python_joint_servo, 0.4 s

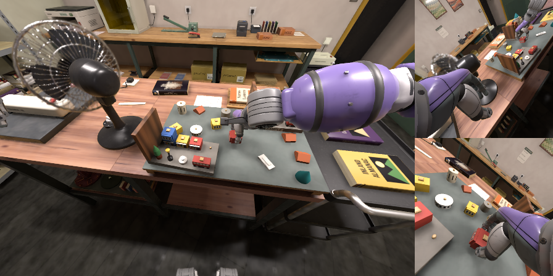R joints 121 42 -115 122 48 -69 93, 482 -106 93, 0 0 -100, 100 0 0, 34, tips 15 21 124, 23 71 125, 6 70 125, -10 43 56. L joints 117 106 -70 112 112 -81 -20, 331 431 283, 0 0 -100, -87 49 0, 29, tips 15 -24 124, 24 -68 125, 6 -70 125, -10 -40 66. Torso joints 478. Base. Head 0 49. Camera 141 0 465, 66 0 -75, 0 -100 0
right.servo_j([2.108, 0.732, -2.000, 2.130, 0.839, -1.197, 1.625])
right.gripper.move(0.034)
right.move_thumb(0.015, 0.021, 0.124)
right.move_index(0.023, 0.071, 0.125)
right.move_middle(0.006, 0.070, 0.125)
right.move_ring(-0.010, 0.043, 0.056)
left.servo_j([2.044, 1.852, -1.222, 1.957, 1.948, -1.407, -0.343])
left.gripper.move(0.029)
left.move_thumb(0.015, -0.024, 0.124)
left.move_index(0.024, -0.068, 0.125)
left.move_middle(0.006, -0.070, 0.125)
left.move_ring(-0.010, -0.040, 0.066)
torso.move(0.478)
base.move(0.000, 0.000, 0.000)
head.move(-0.001, 0.849)

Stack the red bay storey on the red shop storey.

right.servo_j([2.150, 0.719, -2.010, 2.121, 0.894, -1.007, 1.373])
right.gripper.move(0.019)
right.move_thumb(0.018, 0.052, 0.115)
right.move_index(0.022, 0.055, 0.121)
right.move_middle(0.006, 0.055, 0.120)
right.move_ring(-0.010, 0.042, 0.056)
left.move_index(0.024, -0.069, 0.125)
